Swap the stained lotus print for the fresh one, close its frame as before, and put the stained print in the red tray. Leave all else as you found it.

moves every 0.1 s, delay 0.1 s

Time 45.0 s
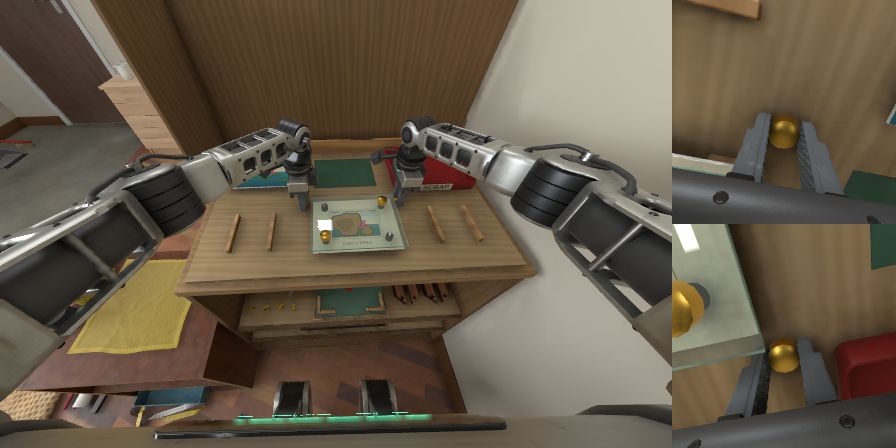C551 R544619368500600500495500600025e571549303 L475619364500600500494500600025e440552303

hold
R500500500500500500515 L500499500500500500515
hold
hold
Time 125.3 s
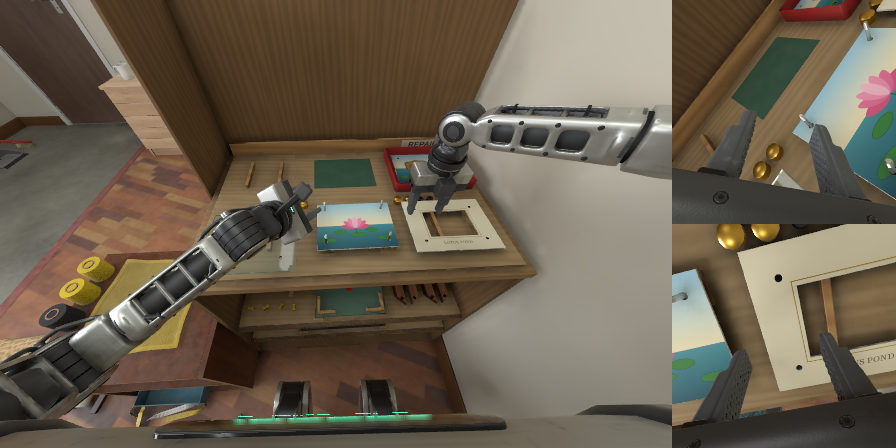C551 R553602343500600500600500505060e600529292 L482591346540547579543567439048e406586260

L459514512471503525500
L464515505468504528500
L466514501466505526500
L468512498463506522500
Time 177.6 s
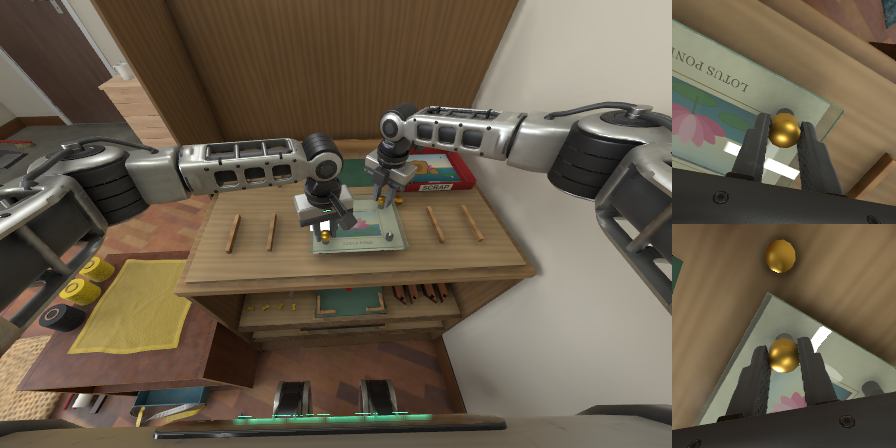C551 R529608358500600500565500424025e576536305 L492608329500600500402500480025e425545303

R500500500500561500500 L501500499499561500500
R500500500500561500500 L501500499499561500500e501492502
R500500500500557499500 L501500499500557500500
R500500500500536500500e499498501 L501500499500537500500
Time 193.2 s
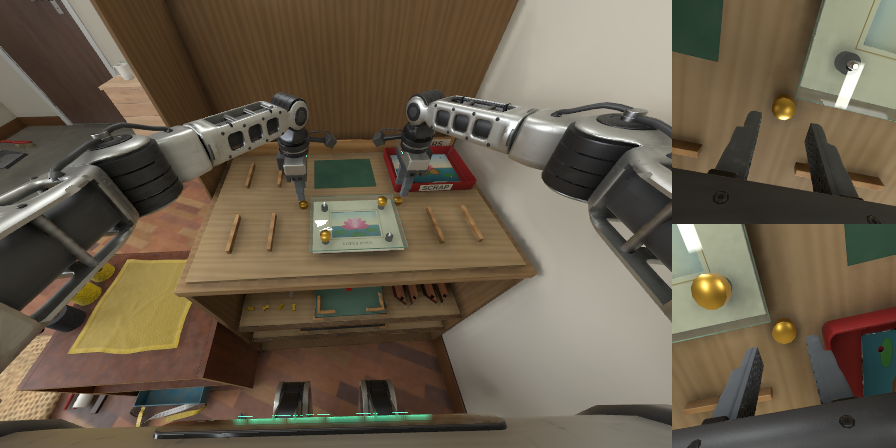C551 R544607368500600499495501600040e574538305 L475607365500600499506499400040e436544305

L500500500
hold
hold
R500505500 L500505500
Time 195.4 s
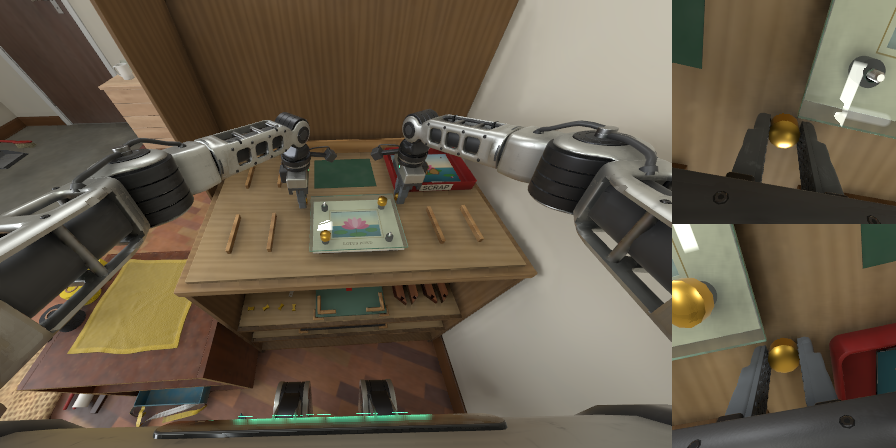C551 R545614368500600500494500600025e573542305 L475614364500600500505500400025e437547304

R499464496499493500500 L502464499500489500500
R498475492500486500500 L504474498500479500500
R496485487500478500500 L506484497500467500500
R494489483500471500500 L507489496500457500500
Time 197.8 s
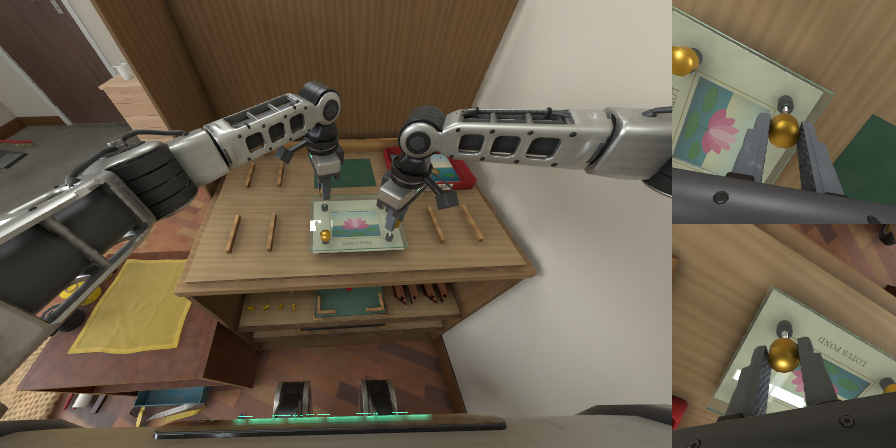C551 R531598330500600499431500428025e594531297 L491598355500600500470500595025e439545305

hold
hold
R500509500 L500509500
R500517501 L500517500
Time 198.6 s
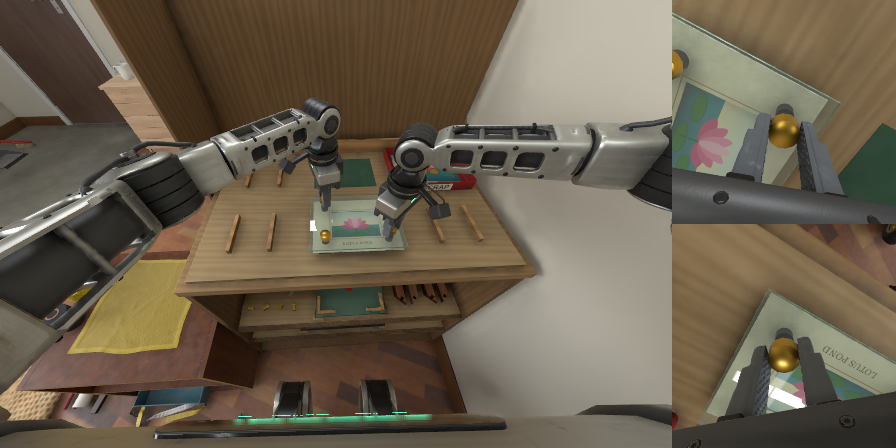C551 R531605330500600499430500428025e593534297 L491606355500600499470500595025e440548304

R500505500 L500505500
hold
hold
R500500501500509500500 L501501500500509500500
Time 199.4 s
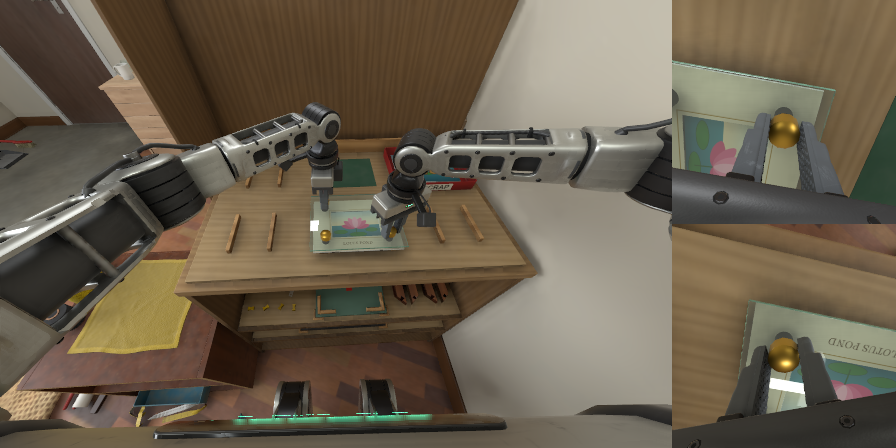C551 R531607331500600500407500462025e592535297 L491607356500600500510500599025e441549304

R500500500500561500500 L501501500500561499500
R499500500500561500500 L501501500500561499500
R499500500500561500500e500501500 L500501500500561500500
R499500500500561500500 L501501500500561500500e500493502
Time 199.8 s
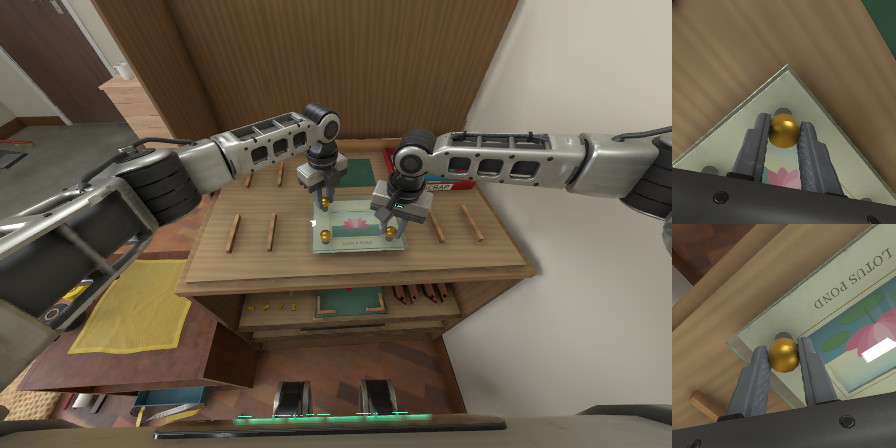C551 R531607331500600500412500548025e593537297 L491607355500600500584500555025e440547304

R500500500500561500500 L501501500500561500500
R500500501500561500500 L501501500500561500500
R499500501500561500500 L501501500500561500500
R499500501500561500500 L501501500500561500500
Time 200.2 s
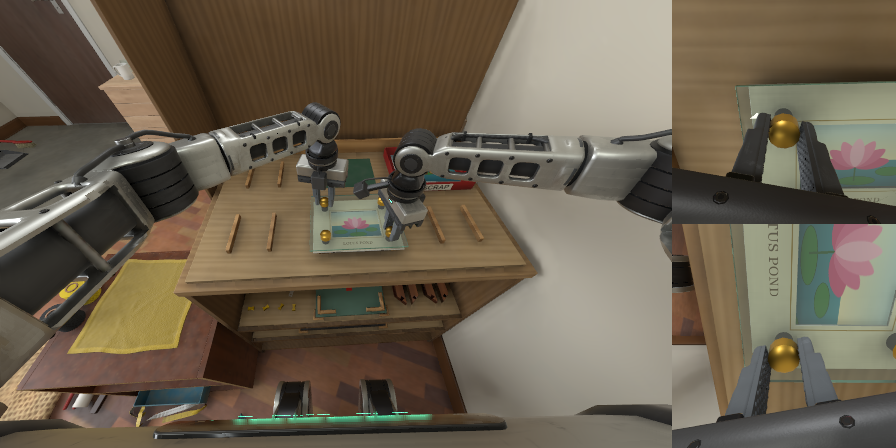C551 R531607331500600500483500599025e593538297 L491607355500600500595500469025e440545305

R499500501500561500500e499503500 L501501500500561500500
R499500501500561500500 L501501500500561500500
R499500501500561500500 L501501500500561500500e500495501
R500500501500561500500 L501501500500561500500
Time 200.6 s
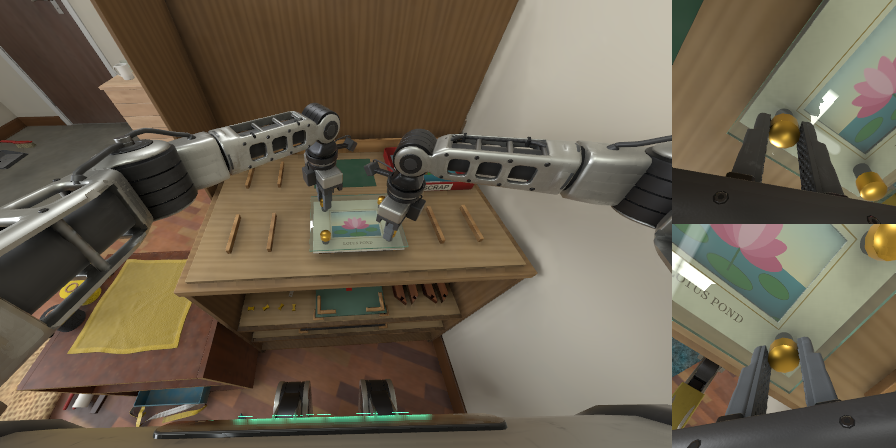C551 R531607331500600500566500575025e593540296 L491607356500600500535500406025e440545305

R500500501500561500500e500504499 L501501500500561500500
R500500501500561500500 L501501500500561500500
R500500501500561500500 L501501500500561500500
R500500501500561500500e500504499 L501501500500561500500
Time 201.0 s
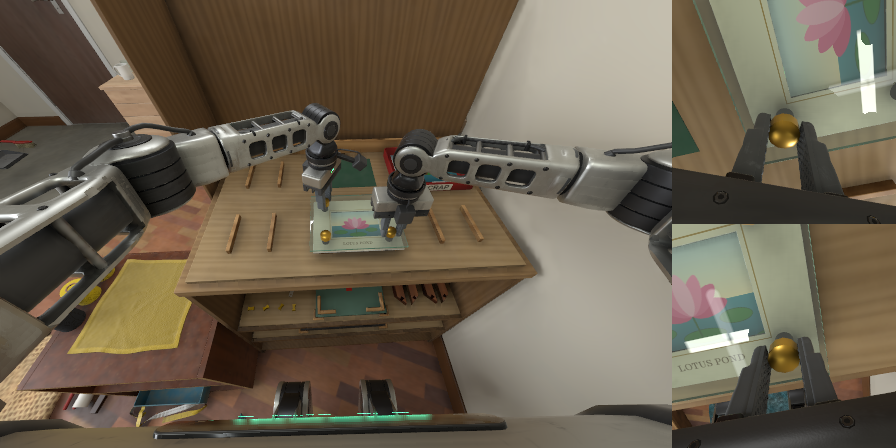C551 R531607330500600499600500495025e593542295 L491607356500600500449500414025e440543305

R500500501500561499500 L501501500500561500500
R500500501500561499500 L501501500500561500500e501496501
R500500501500561500500 L501501500500561500500
R500500501500561500500 L501501500500561500500
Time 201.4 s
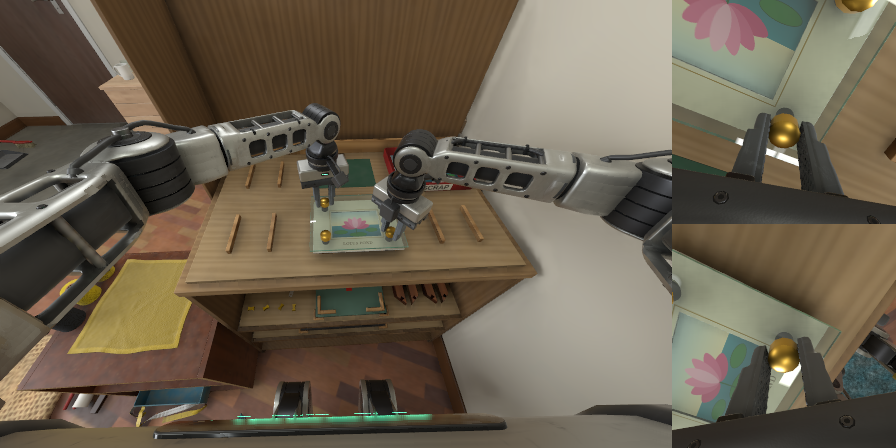C551 R531608331500600500558500419025e593545295 L491608356500600500401500486025e440542305

R500500501500557500500e499504500 L501501500500557500500
R500500501500536500500 L501501500500536500500
L501501500500514500500
R500500500500502500500
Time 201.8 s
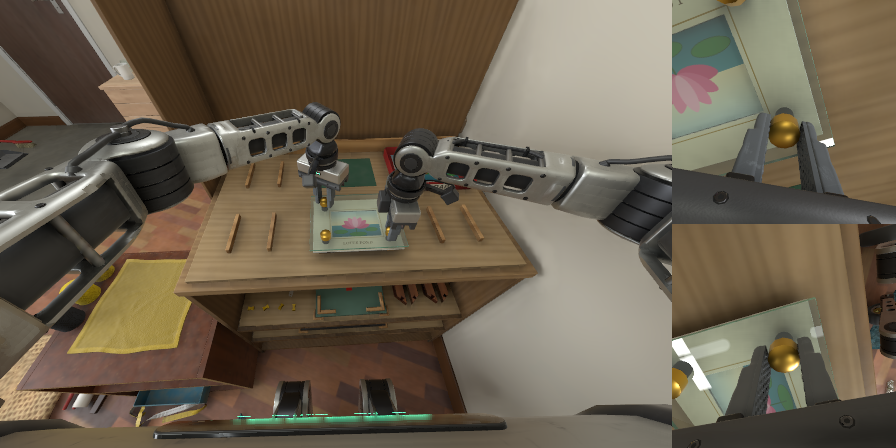C551 R531607331500600500497500400025e593546294 L491607356500600500413500549025e440542306

hold
hold
L500500500500500500500
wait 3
R500500500500491500511 L500500500500490500511
R500500500500479500500 L501501500500478500500
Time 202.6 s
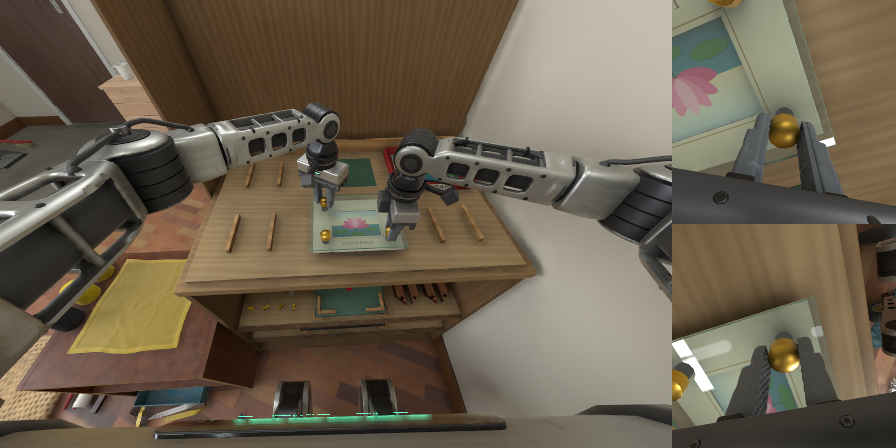C551 R531607330500600500497500400025e593546294 L491607355500600500414500551025e440542305

R500500500500462500500 L500501500500461500500
R500500500500447500500 L500500500500447500500
R500500500500440500500e499492503 L500500500500441500500e500500500
R500500500500439500500 L500500500500440500500
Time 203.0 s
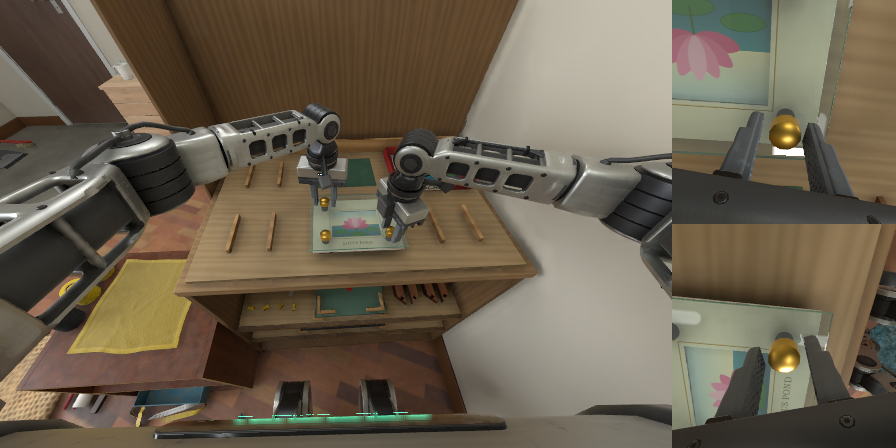C551 R531607330500600500547500412036e593545295 L491607355500600500400500500036e440543305

R500500501500439500500 L499500500500439500500
R500500500500439500500 L500500500500439500500
R500500500500439500500e500493502 L500500500499439500500e501501499
R500500500500440500500 L500500500500439500500
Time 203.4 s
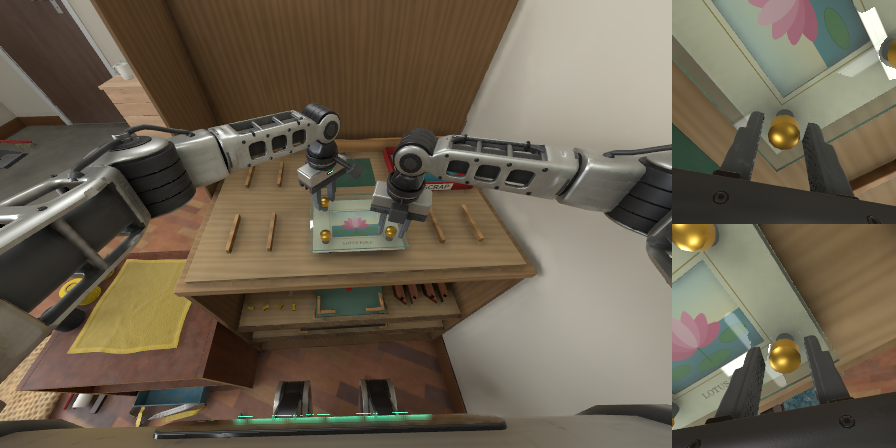C551 R531607331500600500598500482036e593543295 L491607355500600500437500422036e440544305

R500500500500440500500 L500500500500439501500
R500501500500439500500 L500500500500439500500
R500500500500439500500e500494502 L500500500500439500500e501501500
R500500500500439500500 L499500500500439500500
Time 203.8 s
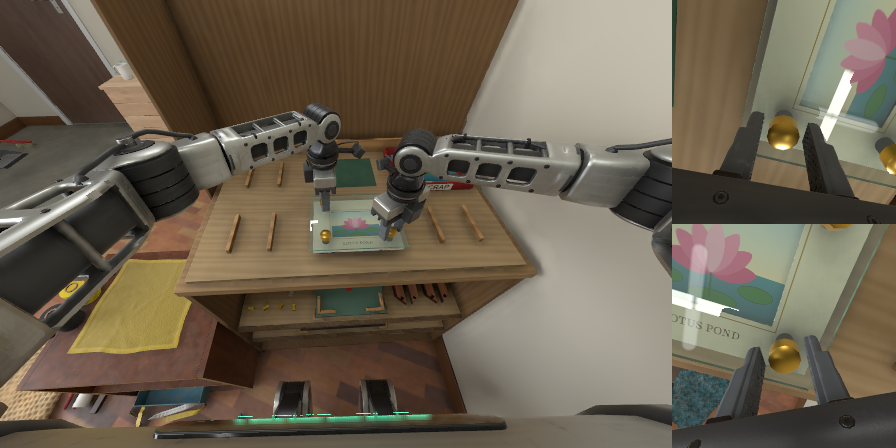C551 R531607331500600500576500565036e593541296 L491607355500600500522500402036e440545305

R500500500500439500500 L500500500500439500500
R500500500500439500500 L500501500500439500500
R500500500500439500500e499494502 L500500500500439500500e501502500
R500500500500439500500 L500500500500439500500
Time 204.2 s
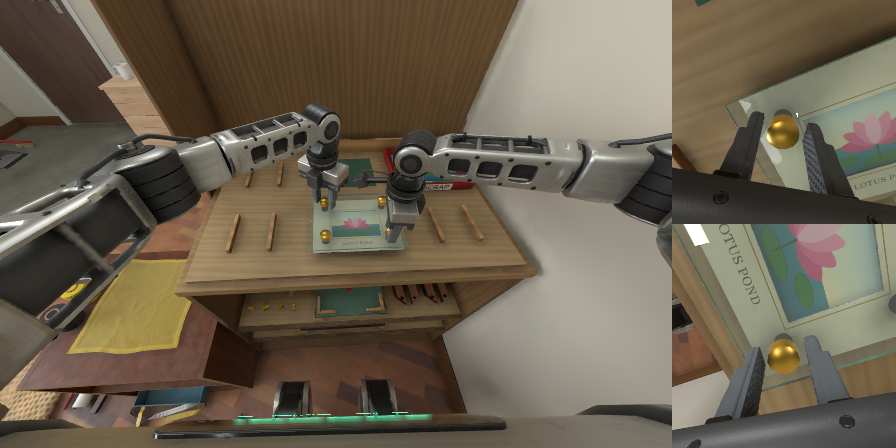C551 R531607331500600500497500600036e593539296 L491607355500600500590500456036e440547304

R500500500500439500500 L500500500500440500500
R500500500500439500500 L501500500500440500500
R500500500500439500500e499494501 L500500500500439500500e500502499
R500500500500439500500 L500500500500439500500
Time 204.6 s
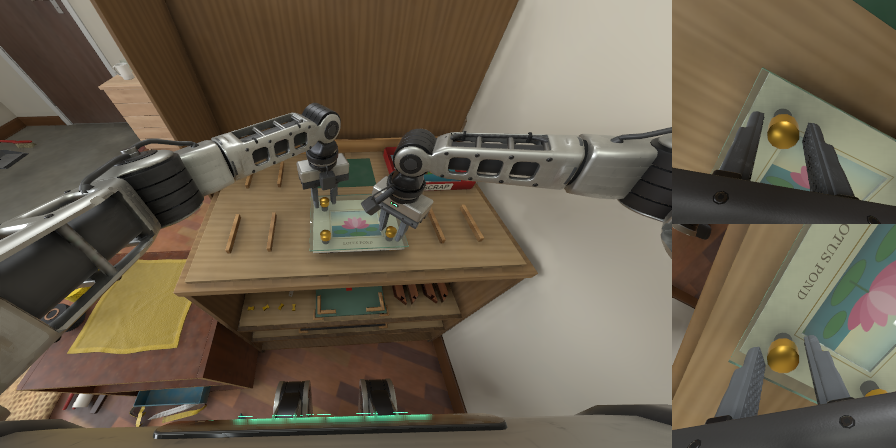C551 R531607331500600500420500560036e593537297 L491607355500600500591500542036e441548304

R500500500500439500500 L500500500500439500500
R500500500500439500500 L501500500500439500500
R500500500500440500500 L500500500500439500500e500504499
R500500500500444500500e498495502 L500500500500443500500
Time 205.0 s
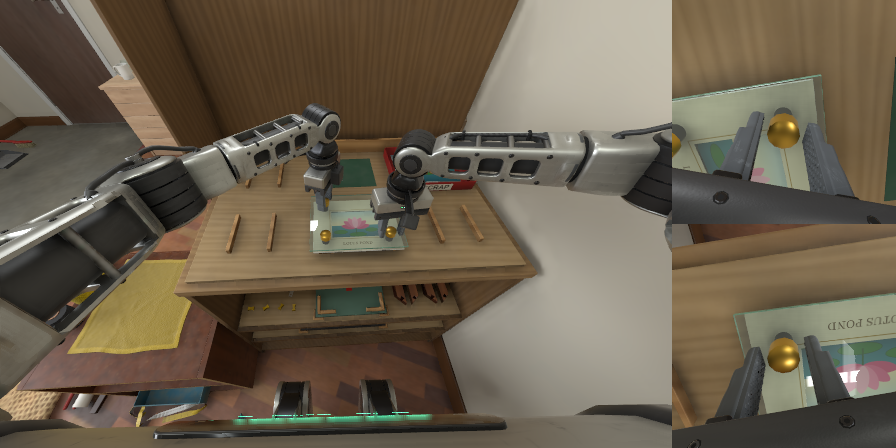C551 R531607331500600500403500475036e592536297 L491607355500600500523500597036e441550303

R500500500500464500500 L500500500500464500500
R500499500500486500500 L500500500500487500500
hold
hold
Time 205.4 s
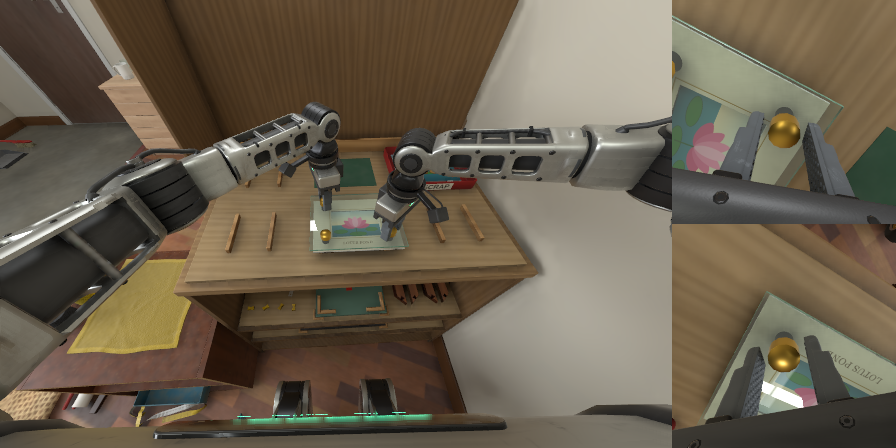C551 R531607331500600500430500428036e592534297 L491607355500600500469501595036e441550303

R500500500500510500482 L500500500500510500482
R500500500500522500500 L500500500500521500500
R500501500500538500500 L500500500500538500500
R500501500500552500500 L500500500500552500500e499493502
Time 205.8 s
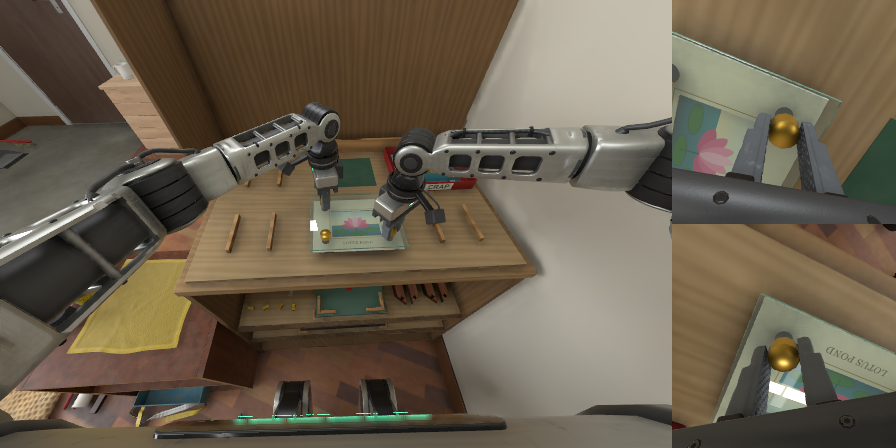C551 R531607331500600500420500439025e592534297 L491607355500600500484500599025e441550303

R500501500500559500500 L500500500500559500500
R500501500500561500504e501502499 L500500500500561500500
R500501500500561500500 L500500500500561500504
R499501500500561500500 L500500500500561499500
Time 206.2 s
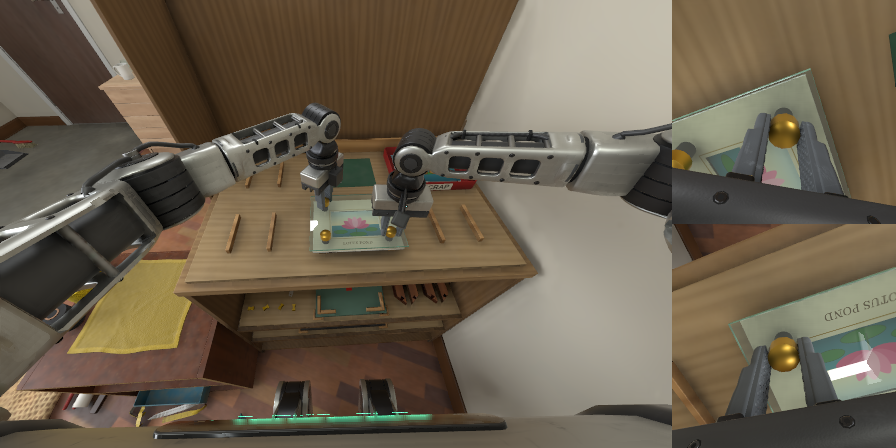C551 R531607331500600500401500517025e593536297 L491607355500600500561500579025e441548304

R499501500500561500500e501503499 L500500500500561500500
R499501500500561500500 L501500501500561500500
R499501500500561500500 L501500501500561499500
R499501500500561500500 L501500500500561499500e499494502
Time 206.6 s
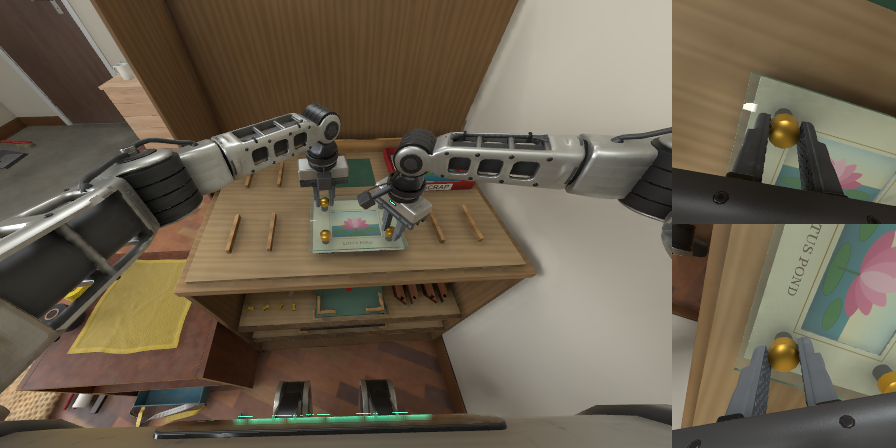C551 R531607331500600500451500587025e593538297 L491607355500600500600500502025e440547304

R499501500500561500500 L501500500500561499500
R499500500500561500500e500502500 L501500500500561499500
R499500501500561500500 L501500500500561500500
R499501501500561500500 L501500500500561500500
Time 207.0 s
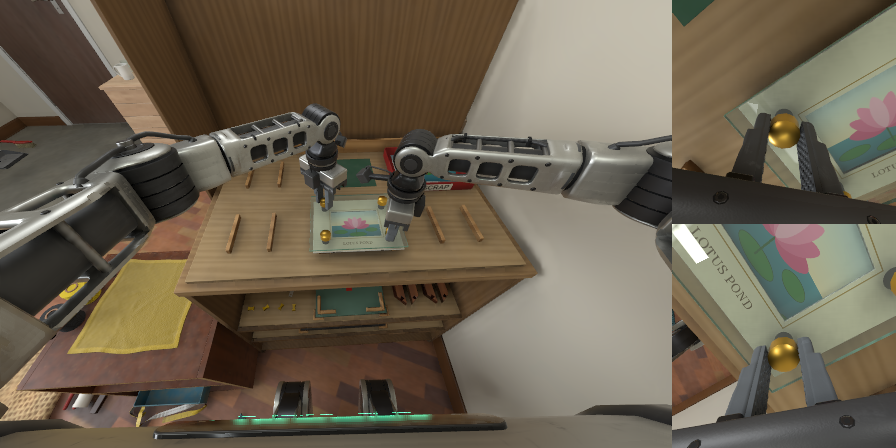C551 R531607330500600500538500592025e593539296 L491607355500600500564500423025e440545305

R499500501500561500500 L501500500499561499500e501495501
R499500501500561500500 L501500500499561500500
R499500501500561500500e499503500 L501500500500561500500
R499500501501561500500 L501500500500561500500
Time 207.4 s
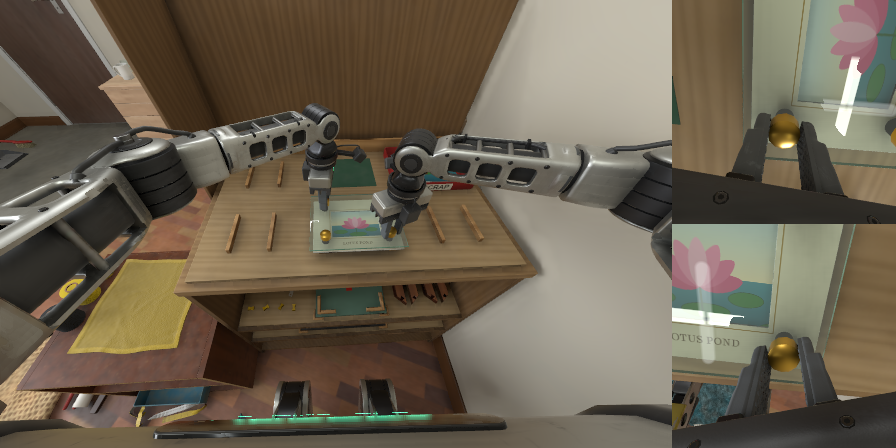C551 R531607330500600499596500528025e593542296 L491608356500600500480500402025e440544305

R500500501501561499500 L501500499499561500500
R500500501500561500500 L501500499499562500500e502496501
R500500501500561500500 L501500499499562500500
R500500501500561500500e498504500 L501500499500561500500
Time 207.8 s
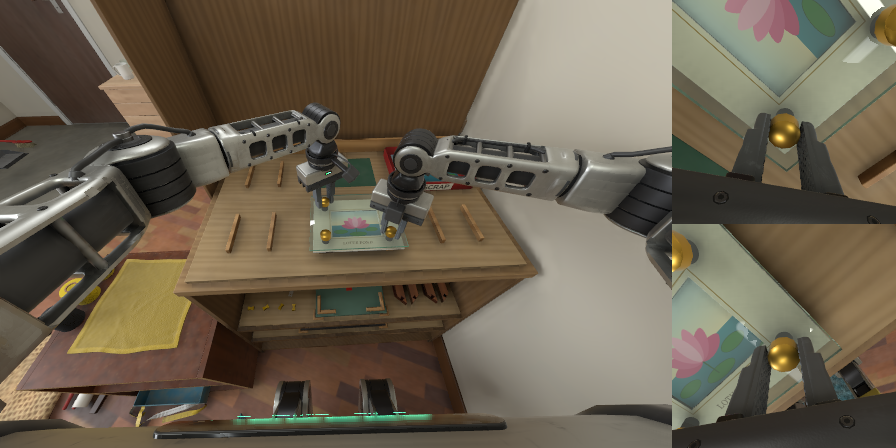C551 R531607330500600500582500443025e593544295 L491607356500600500411500455025e440543305

R500500501500561500500 L501500499500561500500
R500500501500557499500 L501500499500557500500
R500500501500536499500 L501500499499536500500
R500500501500513500500
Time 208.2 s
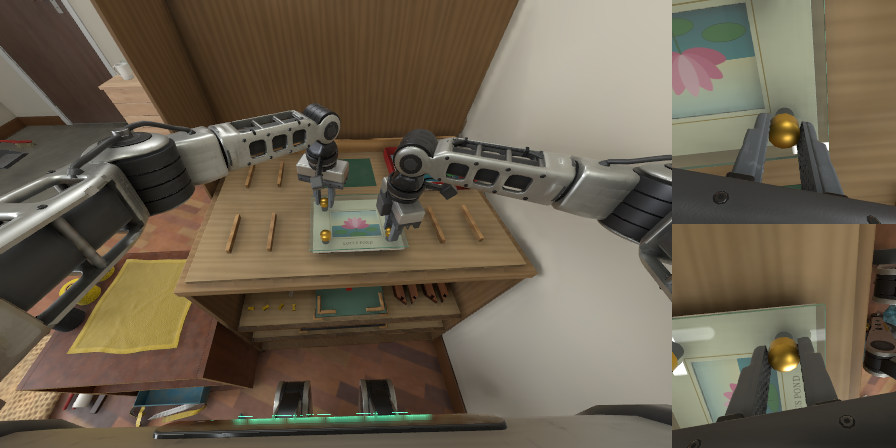C551 R531607330500600500508500400025e593546294 L491608356500600500408500540025e440543305

L500500499500502500500
hold
R500500500500500500500
hold
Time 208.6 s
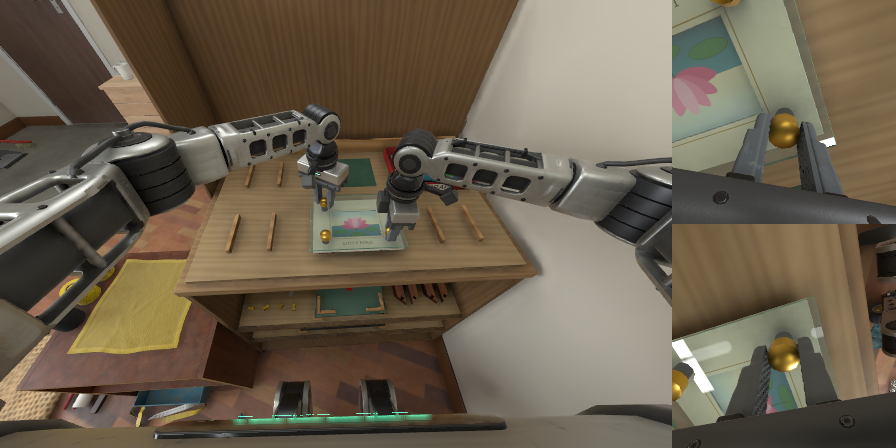C551 R531607330500600500496500400025e593547294 L491608356500600500414500550025e440543305

hold
R500500500500490500511 L500500499500490500511
R500500500500478500500 L500500499500478500500
R500500500500462500500e501493502 L500500500500461500500e500498500
R500500500500448500500 L500500501500447500500
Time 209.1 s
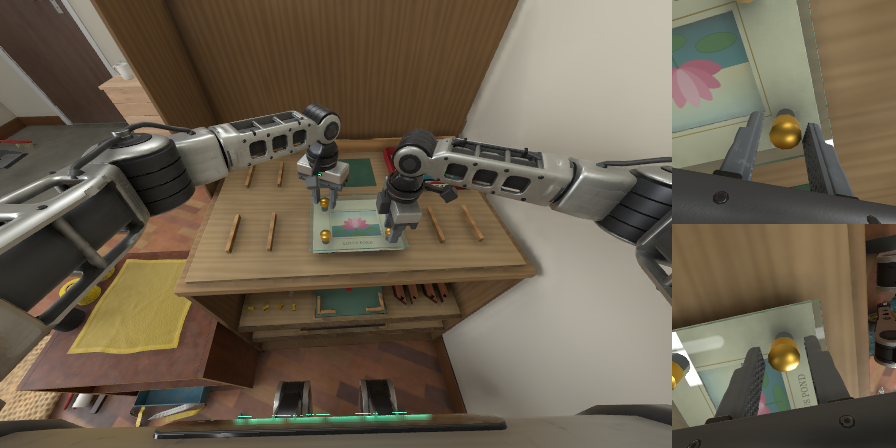C551 R531607330500600500511500401036e593547294 L491607355500600500407500537036e440543305

R500500500500441500500 L500500500500441500500
R500500500499439500500 L500500499500440500500
R500500500499439500500e500493502 L499500500500439500500e500501500
R500500500500439501500 L499500500499439500500
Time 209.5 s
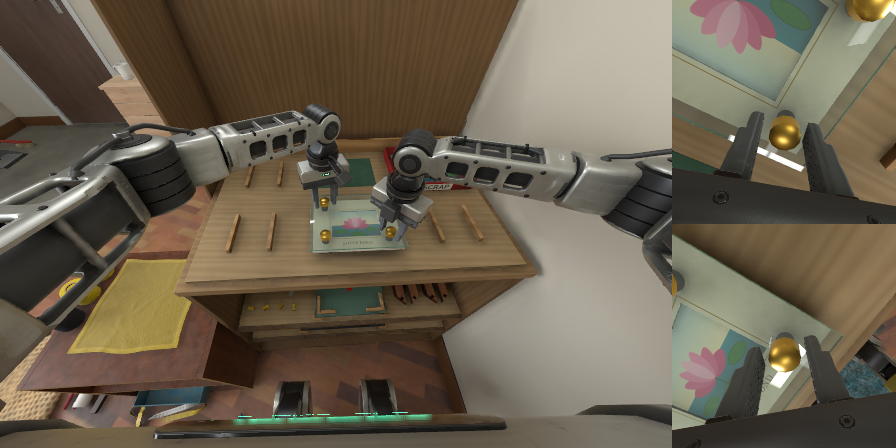C551 R531607331500600500580500440036e593544295 L491607355500600500409500457036e440543305

R500500500500439501500 L500500501500439500500
R500501500500439500500e499494502 L501500500500439500500
R500500500500439500500 L500500500500439500500
R500499500500439500500 L499500500500439500500e499500500
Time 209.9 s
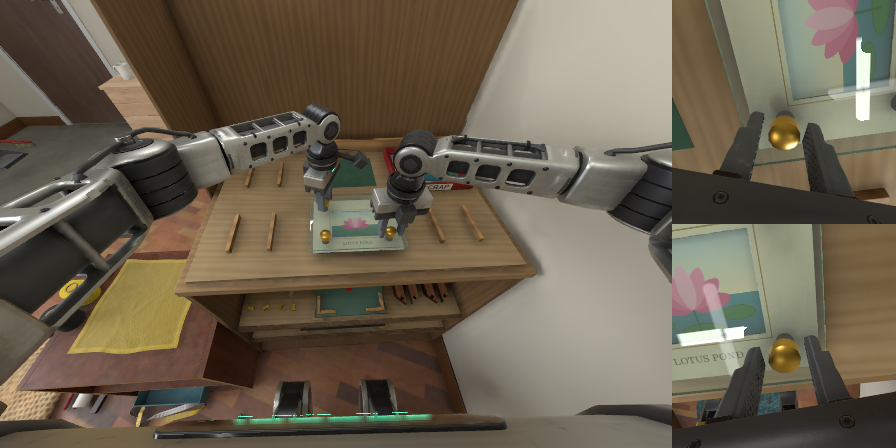C551 R531608331500600500597500526036e593542296 L491607356500600500477500403036e440544305

R500500500500439500500 L500500500500439500500
R500500500500439500500 L500500500500439500500
R500500500500439500500e499493502 L500500500499439500500
R500500500500439500500 L500500500499439500500
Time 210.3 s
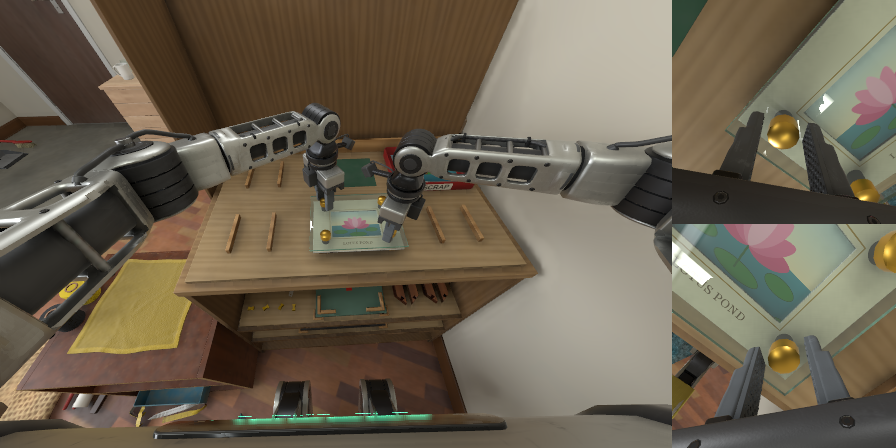C551 R531607331500600500540500592036e593540296 L491607355500600500562500421036e440545305

R500500500500439500500 L500500500500439500500e500501500
R500500500500439500500 L500500500500439501500
R500500500500440500500 L500500500500439500500
R500500500500440500500e500494501 L501500499500440500500
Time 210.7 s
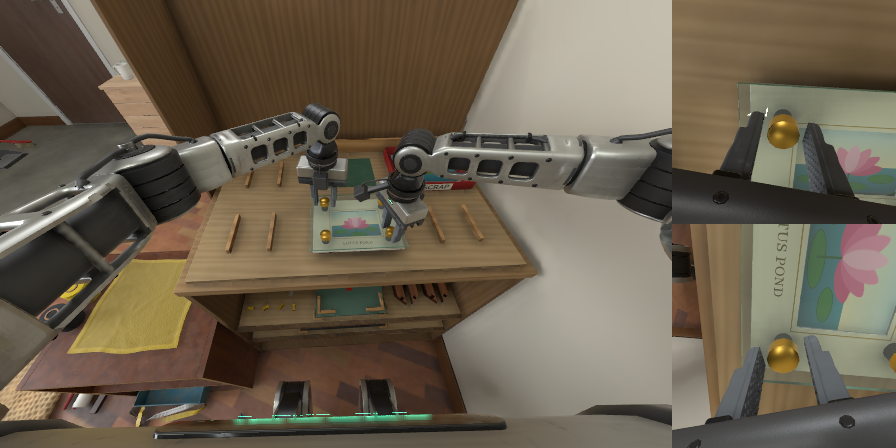C551 R531607331500600500453500589036e593538297 L491607356500600500600500499036e440546304

R500500500500439500500 L500500500500440500500
R500500500500439500500 L500500500500439500500
R500501500500439500500 L500501500500439500500e500502499
R500500500500439500500 L500500500500439500500
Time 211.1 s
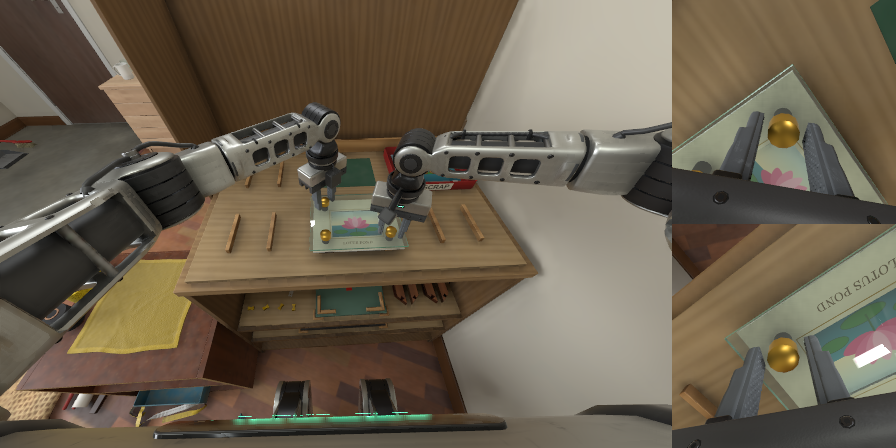C551 R531607331500600500402500520036e593536297 L491607355500600500563500577036e441549304

R500499500500439500500 L500500500500439501500
R500500500500443500500 L500501500500443500500
R500500500500464500500e501496500 L500500500500464500500
R500500500500486500500
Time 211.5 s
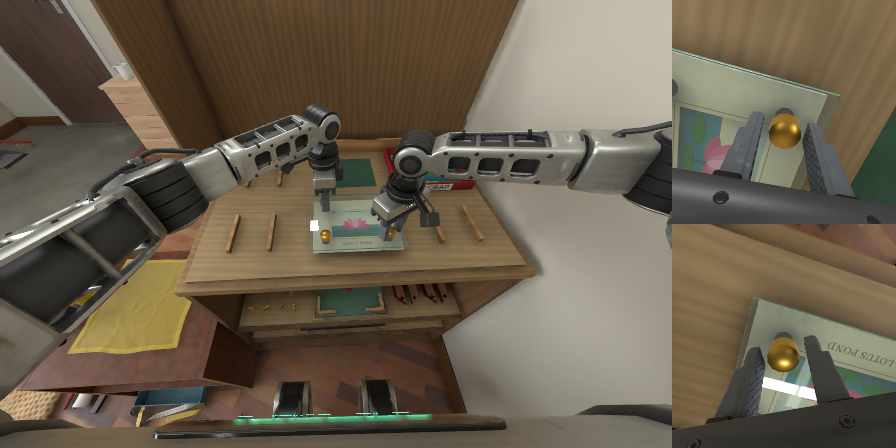C551 R531608331500600500422500437036e592535297 L491608355500600500481500598036e441551303

L500500500500498500500
hold
hold
R500500500500510500482 L500500500500510500482
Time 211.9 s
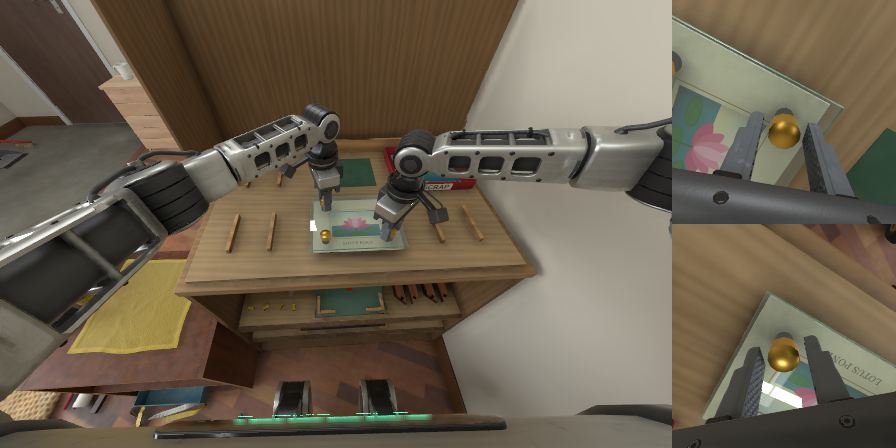C551 R531607331500600500431500428036e592534297 L491607355500600500469500595036e441551303

R500500500500522500500 L500500500500522500500
R500500500500539500500 L500500500500538500500e499494502
R500500500500552500500 L500500500500552500500
R500500500500559500500e500501500 L500500500500559500500
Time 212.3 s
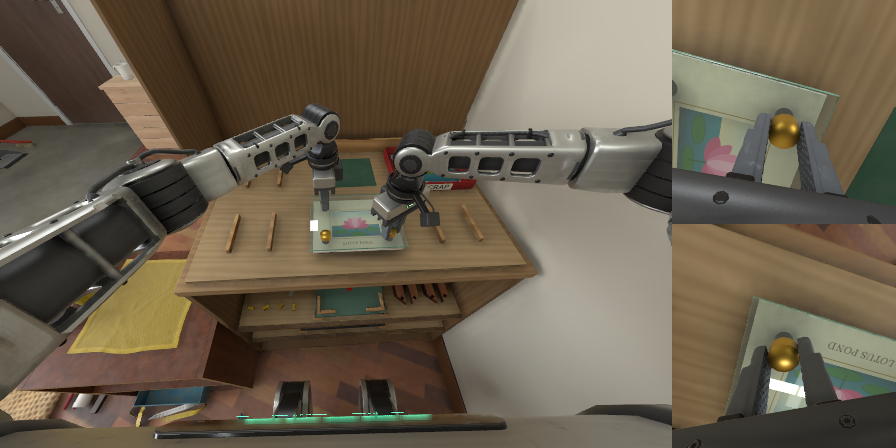C551 R531607331500600500412500453025e592535297 L491608355500600500500500600025e441550303

R500500500500561500504 L500500500500561500504
R500500500500561500500 L500500500500561500500
R499500500500561500500 L501500500500561500500e499494501
R499500500500561500500 L501500500500561500500
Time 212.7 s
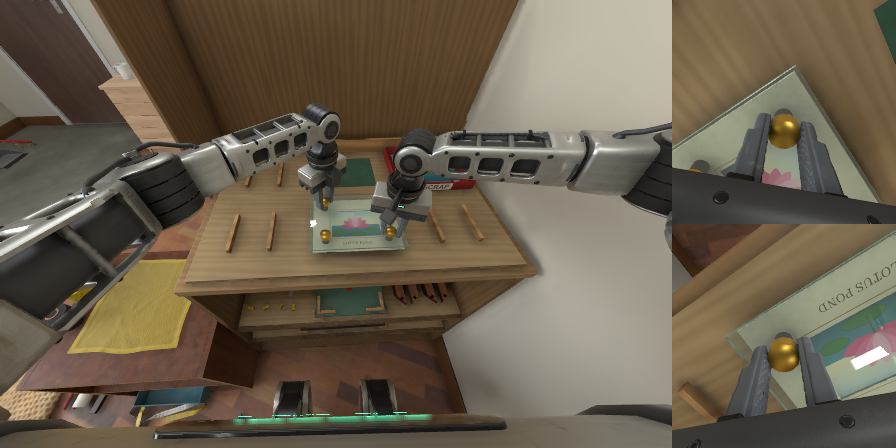C551 R531607331500600500408500538025e593536297 L491607355500600500577500564025e441548304

R499500500500561500500e501502499 L501500500500561499500
R499500500500561500500 L501500500500561499500
R499500500500561500500 L501500500500561499500
R499500500500561500500 L501500500500561499500
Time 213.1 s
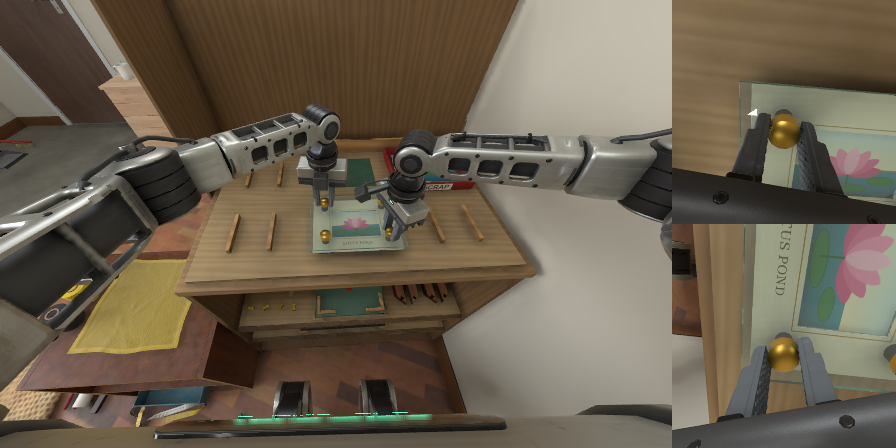C551 R531607331500600500472500596025e593538296 L491608355500600500598500480025e440547304

R499500500500561500500e500502500 L501500500500561499500e500494502
R499500501500561500500 L501500500500561500500
R499500501500561500500 L501500500500561500500
R499500501500561500500 L501500500499561500500
